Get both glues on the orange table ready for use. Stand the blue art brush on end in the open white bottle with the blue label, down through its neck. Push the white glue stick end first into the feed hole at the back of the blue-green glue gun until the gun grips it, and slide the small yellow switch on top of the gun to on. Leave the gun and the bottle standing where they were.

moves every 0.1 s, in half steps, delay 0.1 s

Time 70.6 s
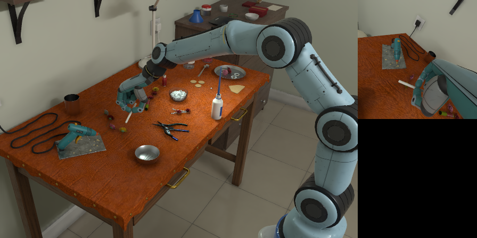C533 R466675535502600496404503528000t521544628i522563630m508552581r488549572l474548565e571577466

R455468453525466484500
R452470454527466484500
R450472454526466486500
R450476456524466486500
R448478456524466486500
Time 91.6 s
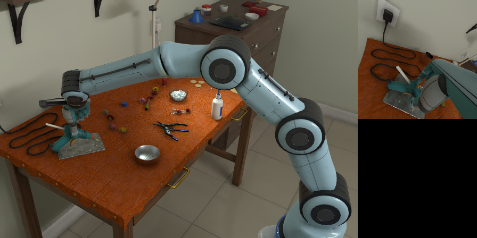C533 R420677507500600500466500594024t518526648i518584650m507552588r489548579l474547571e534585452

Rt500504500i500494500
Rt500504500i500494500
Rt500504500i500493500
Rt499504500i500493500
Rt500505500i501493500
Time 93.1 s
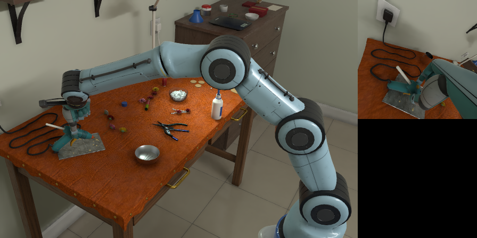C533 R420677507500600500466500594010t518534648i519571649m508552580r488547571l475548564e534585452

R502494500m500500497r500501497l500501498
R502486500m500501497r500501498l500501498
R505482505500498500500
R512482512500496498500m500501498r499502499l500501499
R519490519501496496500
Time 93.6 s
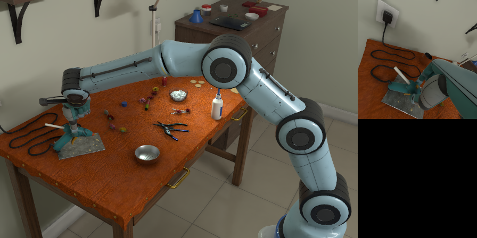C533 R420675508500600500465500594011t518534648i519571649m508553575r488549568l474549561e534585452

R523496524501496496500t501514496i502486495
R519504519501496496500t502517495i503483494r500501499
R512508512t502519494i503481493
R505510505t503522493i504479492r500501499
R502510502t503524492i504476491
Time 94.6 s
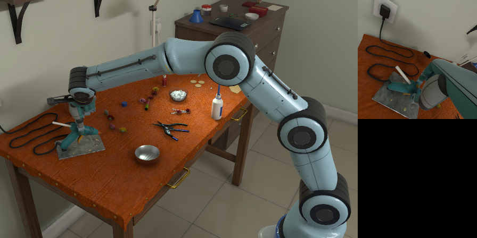C533 R424677512503600501463500593010t518535648i519571649m508554574r488551567l474549561e536583454

hold
hold
R500500500t503523493i504476491
Rt501510498i501489497
Rt500499500i500501500
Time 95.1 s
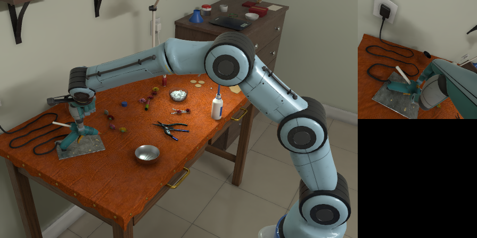C533 R424677512503600501463500593010t518535648i518571649m508554574r488551567l474549561e536584454

hold
hold
Rt500500499i500500499
Rt501499500i500501500
Rt500495500i499506500m500499502r500499502l500499502
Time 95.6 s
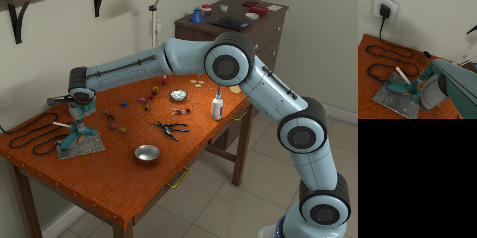C533 R424677512503600501463500593014t518532648i519573649m508554574r488551567l474549561e536584454

Rt500491500i499512500m500500502
Rt500490500i500513500m500499508r500498507l501498506
Rt500490500i500512500m500499505r500499505l501499504
Rt500490500i500510500m500498509
Rt500494500m500500507r500500502l500500502
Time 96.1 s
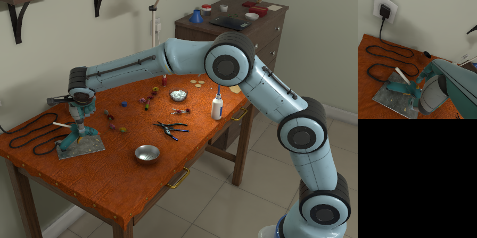C533 R424677512503600501463500593033t518520648i518590649m508552581r488549573l474547566e536584454

Rt500498500r500500502
Rr500500502l500500502
Rr500500502l500500502
R500498500r500500502
R500494500r500500502l501500502
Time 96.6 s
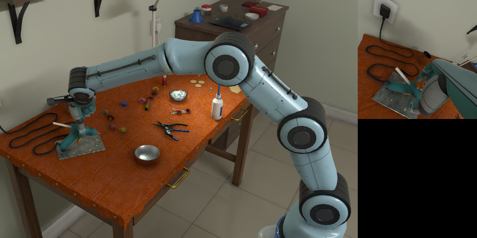C533 R424677512503600501463500593039t518516648i518594649m508552588r488549576l474547569e536584454

R500490500r500499502
R502482500l501499501
R502476500r500499501
R500464500
R500456500
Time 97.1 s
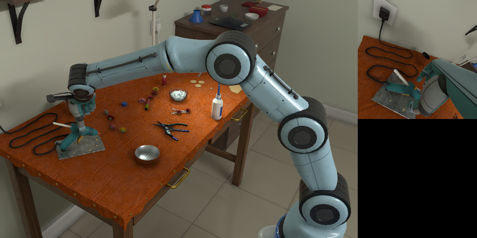C533 R425673512503600501463500593039t518516648i518594649m508552588r488548578l475546571e537583454

R500452500
R500456500
R500466500
R500476500
R500486500
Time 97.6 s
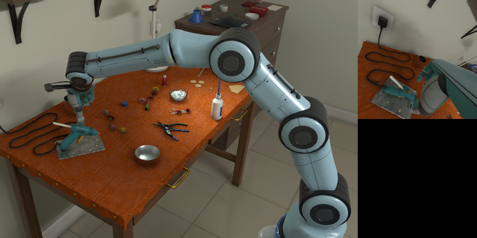C533 R424665512503600501463500593039t518516648i518594649m508552588r488548578l475546571e539581453

hold
hold
hold
R505496493505488509500t500498500i500503500
R510494487509478518500t500495500i500506500
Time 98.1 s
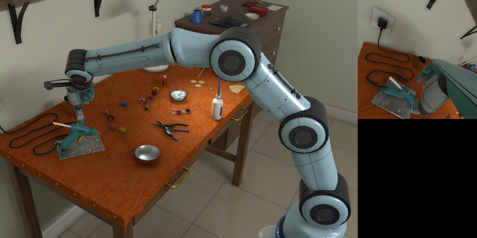C533 R424663512503600501463500593039t518516648i518594649m508552588r488548578l475546571e539580453

R515490482513470524500t500491500i500509500
R513490482514468526500t500489500i500510500
R513490480514468526500t500489500i500511500
R513490480514466526500t500490500i500509500
R513492480514466524500t500494500
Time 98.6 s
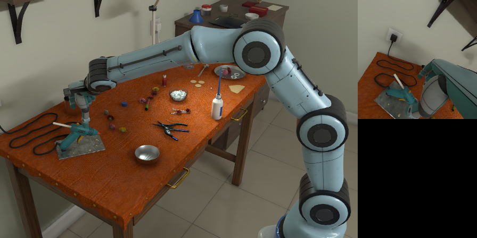C533 R426661509484598510444483581061t518503648i518609649m508552588r488548578l475546571e551573450

R511492479517466523500
R509490479517466521500
R508490477517464519500
R507490479518464517500
R505492479518462515500
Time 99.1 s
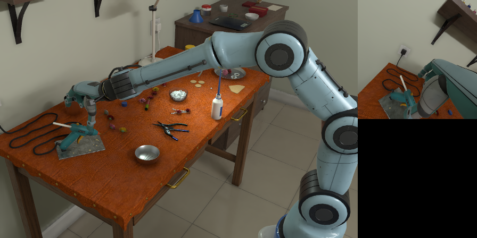C533 R427659504465592516430463560067t518498648i518613649m508552588r488548578l475546571e564573447

R503492480516462513500
R499492482517462511500
R492492487517462507500
R487492492516460504500
R482496497514458500500e498550516
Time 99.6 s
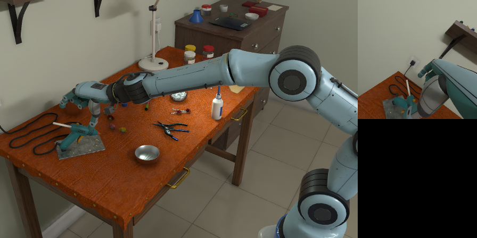C533 R426657500454587516419451532067t518498648i518613649m508552588r488548578l475546571e574588445

R481498503512458498500e484538524
R478502511509458493500e469522534
R478504515507458491500
R479504519506460489500
R481508521504460486500
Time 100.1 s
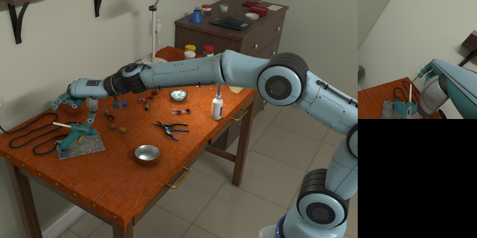C533 R422657501453588509412453501067t518498648i518613649m508552588r488548578l475546571e570594451

R481508521500460484500
R482508524496460483500
R485508522494462483500
R487508522494464483500
R487508518496468485500
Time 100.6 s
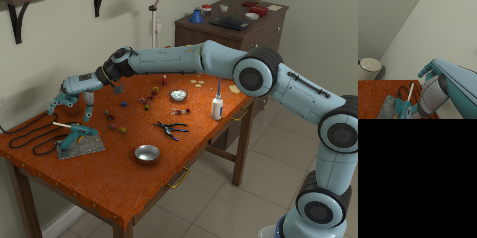C533 R418659505464593496410464474067t518498648i518613649m508552588r488548578l475546571e557596463

R490508515496474487500
R492504511495482491500e465528531
R495502507497488493500
hold
hold
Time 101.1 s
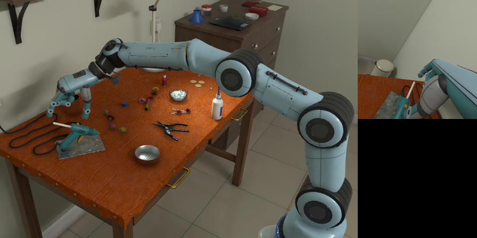C533 R417660508473596488413470460067t518498648i518613649m508552588r488548578l475546571e547601471

hold
hold
R498514498t500503500i500499500
R494530497
R493538495500500498500t500510501i500492501m500499499r500500499l500500499
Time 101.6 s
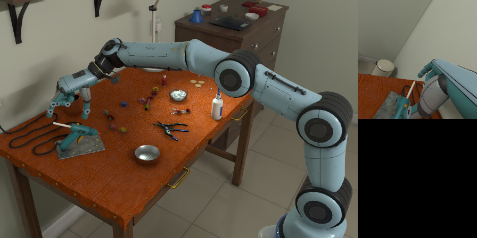C533 R416662508473596488413471460065t518500648i518612649m508552588r488548578l475546571e547601472

R492534497t500501500i500500499m499499501r500500501l500500501
R494524497t500502500i500499500r500500501l500500501
R496520497t500497500m500500501
hold
hold
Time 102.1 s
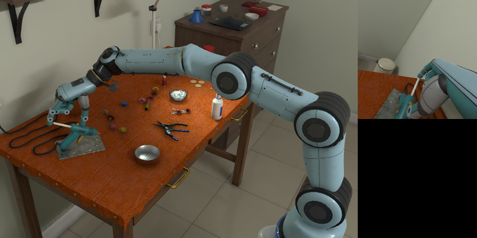C533 R415668507474596488413471459060t518503648i518609650m507551589r488548579l474546571e545604472

R500504500
hold
Rt501498500
Rt501500500i500501500
Rt500504500i500497500
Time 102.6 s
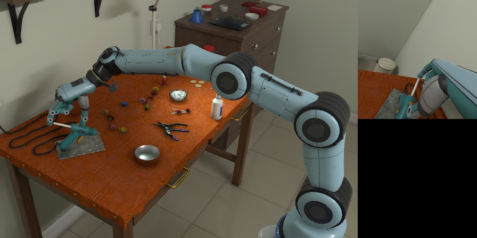C533 R415668507474596489413472459060t518502648i518609650m508552589r488548579l474546571e545604472

R502504500500498502500t500508500i500493500
Rt500510500i500490500
Rt500501500i500501500r500500499l501500499
R500504500498500500500t501507500i501494500m500500498r500500498l501500498
Rt501514500i501486500m500500496r500500496l501500497
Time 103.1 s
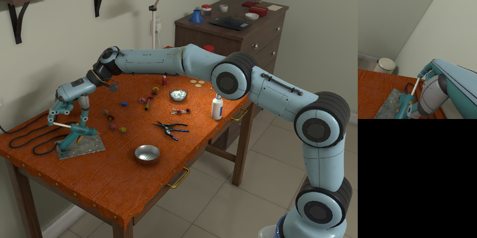C533 R415668507474596489414472459057t518505648i518608649m508552589r488548579l475546571e545604472

R500504500500500500500t501520500i501480500l501500497
R500504500500500500500m500500496r500500496l501500497
Rt501522499i501478499m500500496r500500497l501501497
Rm500500496r500500497l501501497
Rm500500496r500500497l500500497
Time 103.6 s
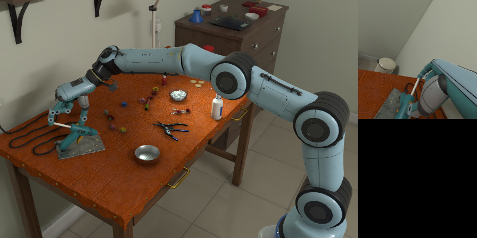C533 R415668507475596489413473459053t518508648i517605649m508552582r489548573l475547566e544604472

Ri502479499m500500496r500501497l500500497
Rm500500496r500501497l500500497
Rm500501497r499501497l500501498
Rm500501498r499501498
R502506500m500501498r499501498l500501499
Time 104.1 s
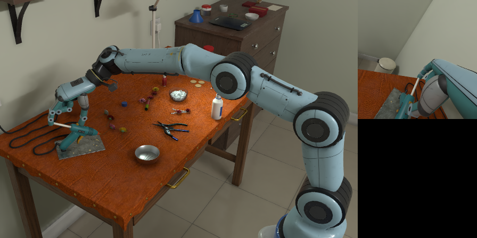C533 R415668507475596489413473459053t518508648i518605649m508552576r488548568l475548562e544604472

Rt500518499i501482500m500501498r500502498l500501499
Rt501526498i502475499m500501499l500501499
R500506500500500500500i502473498r500502499l500501499
Rt501526498l500501500
hold
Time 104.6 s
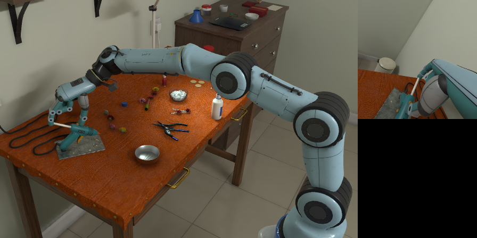C533 R415668507475596489413473459054t518508648i518605649m508554574r488551566l474549560e544604472

hold
hold
Rt501527497
hold
hold
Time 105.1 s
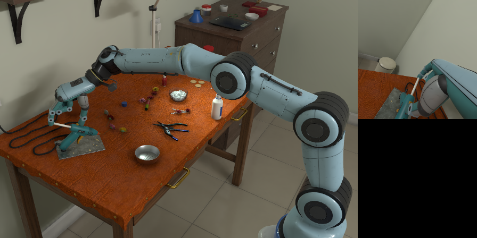C533 R415668507476596489413473459053t518508648i518605649m508554574r488551567l474550561e544603472

Rt501526498
hold
Rt502525496i502477496
Rt501509498i501493498m500500502r500500501l500499501
Rt500496501i499506501m500499506r500500504l501498504
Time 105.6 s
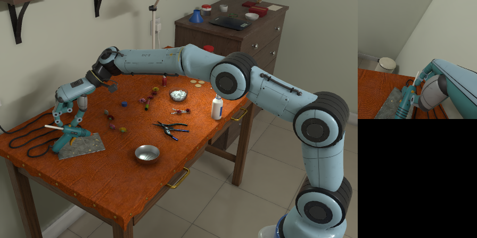C533 R415669507475596489413473459010t519536645i520574646m508554574r488551567l474550561e544604472

Rt499482503i498519503m500498509r500497509l501498508
Rt499480503i498519503m500500507r500497509l501498508
Rt499486501m500500507
Rm500500506l501499503
Rm500499504r500500502
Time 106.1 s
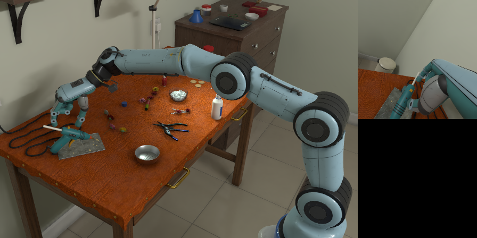C533 R415669507475596489413473459038t518517648i518594649m508552586r488548577l474547570e544604472

hold
hold
hold
R500494500t500499500i500502500
R500488500t500495500i500505500
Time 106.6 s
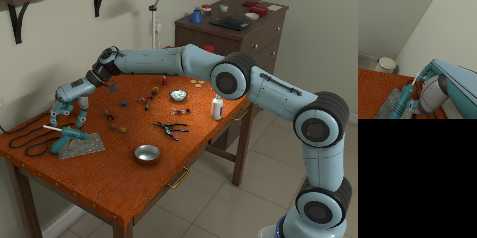C533 R415669507475596489413473459039t518516648i518594649m508552589r488548578l475546571e544604472

R502480500t500492500i500509500
R502472500t500490500i500510500
R500468500t500489500i500511500
R500468500t500490500i500510500
R500476500t500493500
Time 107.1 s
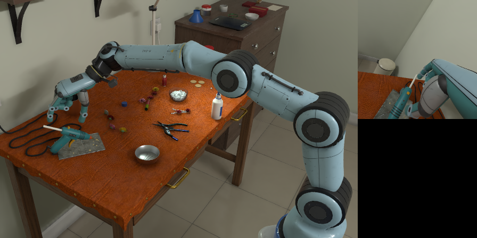C533 R415664507475596489413473459059t518503648i518609650m508552589r488548578l475546571e545602472

R500482500
hold
hold
hold
R484504485499506504500t500502500
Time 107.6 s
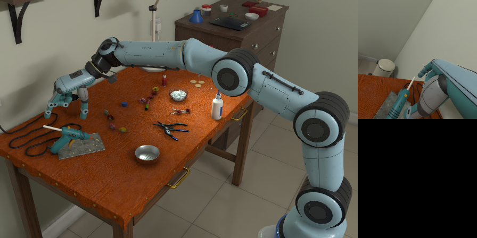C533 R415661507475596489413473459067t518498648i518613650m508552589r488548578l475546571e545601472

R470508471497512506500t500504500i500496500e499508482
R464522468497512506500t500504500
R473530478
R484532487500504502500t500507500i500495500m500500499r500500499l500500499
R491528495t500501500i500501500m499500500r500500501l500501500
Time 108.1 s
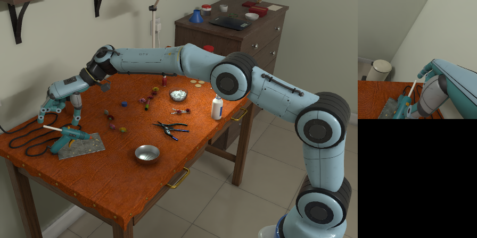C533 R409665502472595489412470464060t518503648i518609650m508552588r488548578l475546571e544603469

R494520497t500499500i500501500r500500501
R494516499r500500501
R496510497m501500500
Rt500499500m501500500
hold
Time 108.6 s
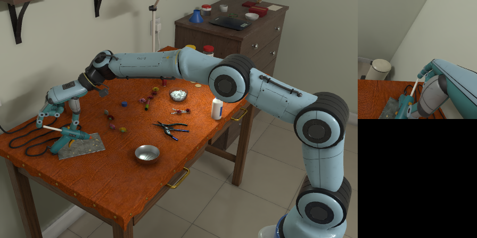C533 R408668502472595489411470465060t518503648i518609650m507552588r488548579l475547571e543604469

hold
R500508498500498500500
R500508498500496498500
hold
R500506498500498500500
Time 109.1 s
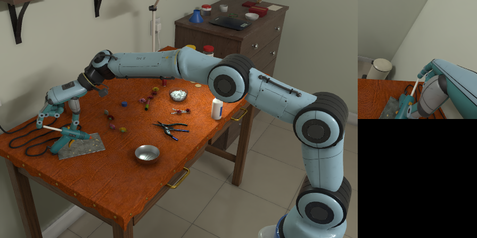C533 R408668502473596490411471464060t518502648i518609650m508552588r488548579l475547571e542604469

R500506500
hold
hold
R502506500t500503500i500498500
R502508500500502500500t500507500i500495500
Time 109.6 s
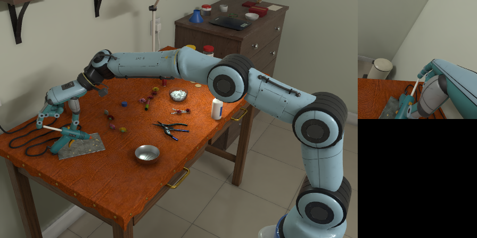C533 R408668502473596490411471463060t518502648i518609650m508552588r488548579l475547571e542604470

R504508501t500510500i500492500
R504508501t500511500i500497500
R504510501t500508500i500494500m500500499r500500499l500500499
Rt501518500i501482500m500500496r500500496l500500497
R502512500t502530498i502469498l501500497
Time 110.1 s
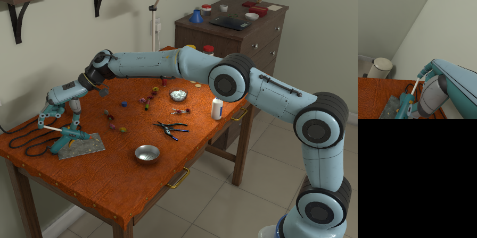C533 R409668502474596490411472464055t518507648i518608649m508552588r488548578l474547570e543604469

R502512500t502533497i503466498m500500496r500500496l501501497
Rt502534495i503465496m500500496r500500497l501501497
Ri503465496m500500496r500500497l501501497
Rm500500496r500500497l500500497
Rm500500496r500501497l500500497
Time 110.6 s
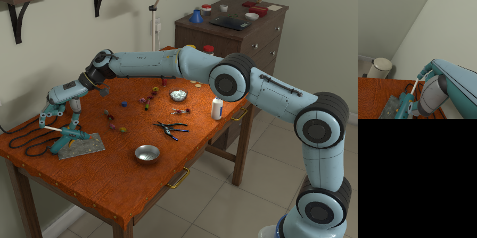C533 R409668502473596490411471464049t518511648i518604649m508552581r489548573l475548565e543603469

Rm500500496r500501497
Rm500500497r500501497l500501497
Rt499488502i498512502m500500511r500499509l500499508
R500496500t498477504i497522503
R500498500t498482504i497514503
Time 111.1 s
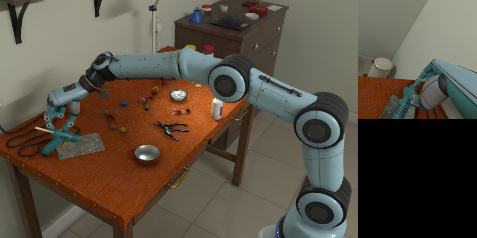C533 R409670502473596490411471464017t519531646i519581648m508551583r489547574l475547567e543604469

R500494500t499493501i498509501l500500502
R500488500t500498500i499509500
R500480500t500495499i500513499
R500472500t501492499i501513499
R500468500t500490500i501508500
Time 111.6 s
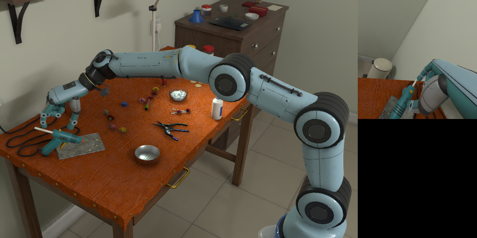C533 R409667502473596490411471464043t517515648i517601649m508552588r489548579l474547571e543603469

R500468500t500489500i500506500
R500476500t500489500i500507500
R500484500t500491500i500506500
Rt500495500
hold
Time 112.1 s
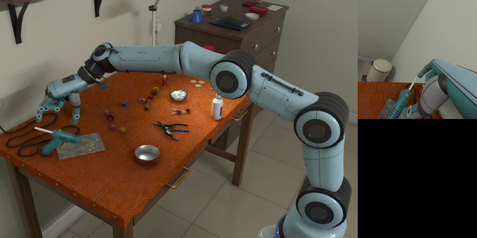C533 R409662502473596490411471464065t518499648i518612649m508552588r489548579l474547571e543601469

R500498500
hold
hold
R520514501500506500500t500502500i500496500
R540526504500514498500t500501500i500497500e537490483
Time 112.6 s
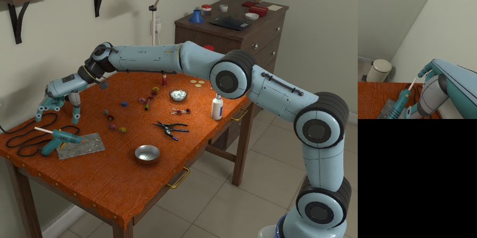C533 R409662502473596490411471464066t518498648i518613649m508552588r489548579l474547571e543601469

R554536506500518498500t500510501i500490501m500500498r499500498l500500499
R552534506500516498500t500501500i500499500m499500500r499500500l500499500
R542532506500512498500t500502500i500498500
R528526504i500503500m500500501r500500501
R517520505l501500500
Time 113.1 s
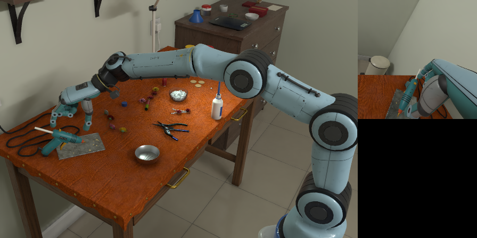C533 R419669504473596493407472474059t518503648i518607649m507552588r488547579l474546571e552598465

R514514502
R512510502
R512506502
R510506503
R510506503
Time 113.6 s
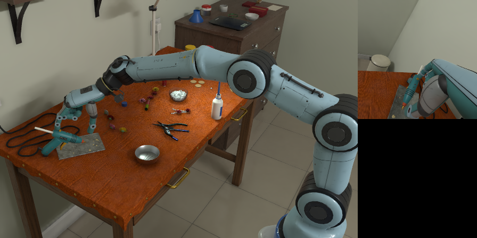C533 R422672504473596493407472475060t518503648i518609649m507552588r488547579l475546571e554598465

R508506501
R508504501
hold
hold
R502502500i500498500
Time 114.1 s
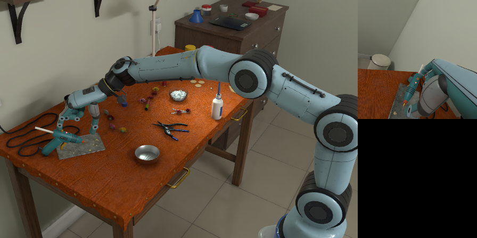C533 R424673505473596493407472475060t518503648i518610649m507552588r488547579l475546571e555598465

hold
Ri501497500
Ri501496500
hold
R502498500i500498500
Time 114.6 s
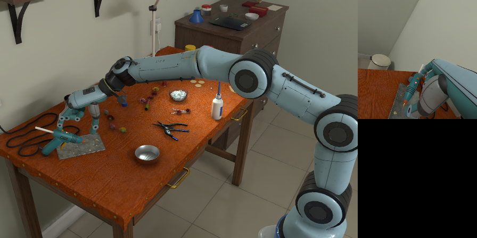C533 R424673505473596493407472475060t518503648i518610649m507552588r488547579l475546571e555598465

R504488501498504500500t500504500
R508478503496508499500t500507500i500499501
R506474503490514502500t500510500
R502478502483522504500t500510500
R498486502477528507500t500510500i500501500
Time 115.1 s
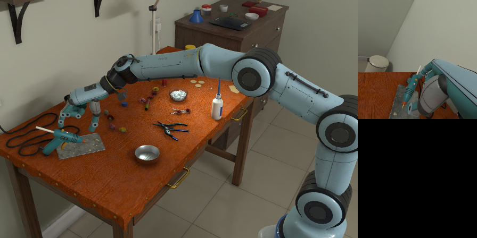C533 R425670505472596491406471481051t518512648i518609650m507552588r488547579l475546571e557596464

R496492501475532506500t500499500i500499500e518502489
R496492501474534508500t501508499i501487500m500500498r500501498l500501498
R496494499474534508500t500499500i500499500m500500501r500501500l500501500
R496494499474534508500t500502500i500499500m500500501l500500501
R494496499474534508500t499501500i499499499m500500501r500500501
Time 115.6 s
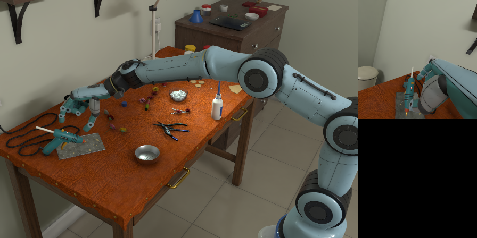C533 R423667505463591480407465511041t518519648i518604650m507552588r488548578l475547570e561596462

R494496499472534508500i500492500
R494496499473534506500i500490500
R496496499473534506500t500501500i500490500
R496492499474534508500t501512498i501490499m500500498r500500498l500500498
R496496499474536508500t500499500i500499500m500499500r500499500l501500500
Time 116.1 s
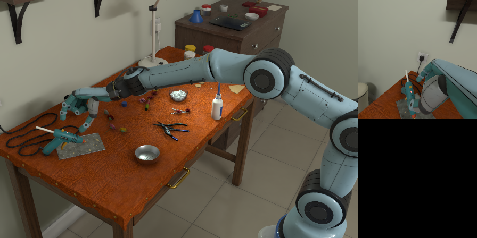C533 R422666504453584473416466542034t518521648i518592649m507552588r488548579l474547571e563595459

R494496499474536508500t500499500i500498500m500500501
R494498497475534506500t500494501i500501500m500500501r500500501l500500501e511506481
R494502497473534506500
R494506497472534508500t500499500i500501500
R494508497474534508500
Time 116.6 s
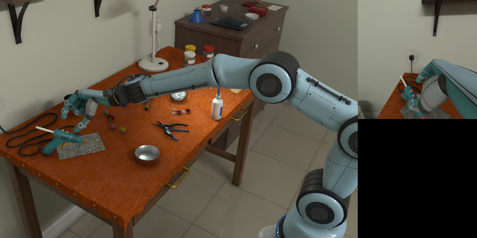C533 R420665504440575471432473568032t518521648i518590649m507552589r488548579l474546571e566595455

R494510497475534506500
R495510495475534506500
R494510497473536506500
R495510495474534508500
R493512495474534508500
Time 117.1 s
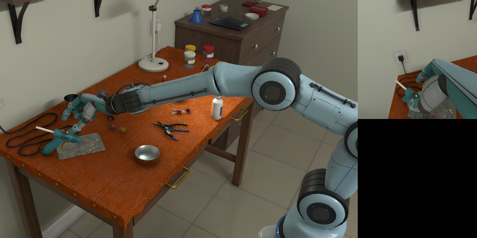C533 R418667503429565473454486588033t518521648i518591649m507552589r488548579l474547571e567598451

R493516495477532507500
R491520495479526505500
R490530497485520504500
R488538496491512503500
R488538496
